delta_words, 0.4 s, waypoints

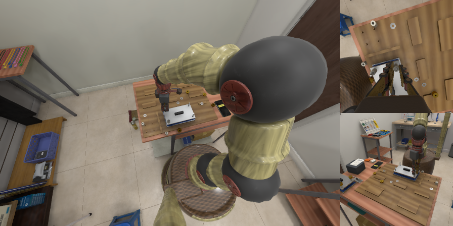R -29 664 397, 0 100 0, -4 0 100, 15. Camera 763, 0 88 47, 100 0 0

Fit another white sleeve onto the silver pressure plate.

R down 10 cw 1 close 4
